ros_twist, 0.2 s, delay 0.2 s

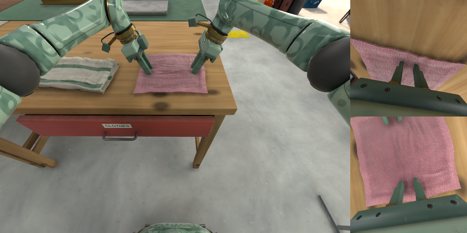R 713 -77 818, 1 40 -92, 100 -1 1, 26. L 709 105 818, -1 -37 -93, 100 -1 -1, 26. Base. Head 0 54. Camera 245 0 1144, 58 0 -81, 0 -100 0

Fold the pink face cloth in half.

right_twist: {linear: {x: -0.006, y: 0.001, z: -0.001}, angular: {x: 0.01, y: -0.02, z: 0.00}}
right_gripper: {position: 0.008}
left_twist: {linear: {x: -0.004, y: -0.001, z: -0.001}, angular: {x: -0.01, y: -0.03, z: 0.00}}
left_gripper: {position: 0.008}
cmd_vel: {linear: {x: 0.000, y: 0.000}, angular: {z: 0.00}}
head: {pan: 0.00, tilt: 0.00}
